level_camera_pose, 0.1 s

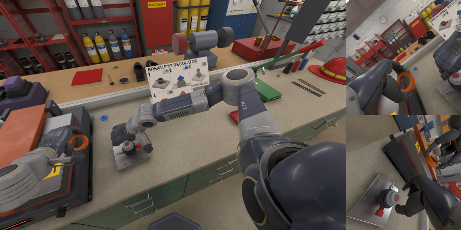R -217 533 326, -15 92 35, -93 -1 -38, 29, tips 15 16 125, 15 77 125, 6 43 74, -10 40 66, -22 39 60. L -350 433 263, -9 91 40, 25 41 -88, 53, tips 16 -11 125, 24 -79 126, 6 -79 126, -10 -43 56, -22 -42 51. Base. Head -22 47. Camera 654, 0 73 68, 100 0 0
R446633332485592535407499462029t500500500i500500500m500500500r500500500l500500500 L412608316491591540525541412053t500500500i500500500m500500500r500500500l500500500 B500500500 E500500

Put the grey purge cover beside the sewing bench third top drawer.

R446637332485592535407499462022t500503499i500497499 L412608316491591540525541412038t501480498i499510499m499512498r500501500
